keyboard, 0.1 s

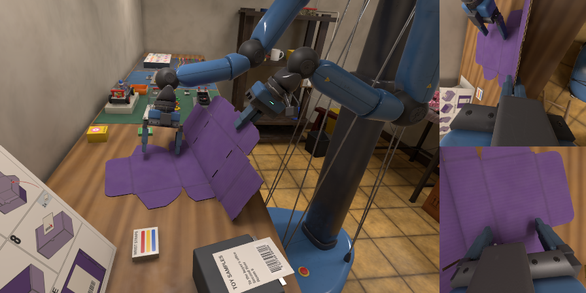R -160 413 705, -3 89 -46, -94 -18 -28, 93. L 79 285 648, -59 80 5, 78 56 30, 7. Base. Camera 441, 3 48 88, 100 -7 0

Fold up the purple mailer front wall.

L> a13 r5 s5 i2 l4 x7
